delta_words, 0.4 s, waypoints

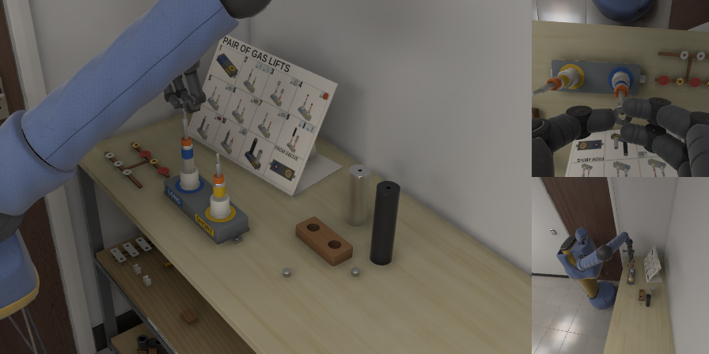R -190 851 1514, -1 100 0, -59 -1 81, 5, tips 0 -17 158, 15 11 160, -15 11 160. Base. Camera 1114, 0 57 82, 100 0 0

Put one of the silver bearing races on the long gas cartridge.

R left 1 down 7 close 2t500501499i500499499m500499499 B500500500
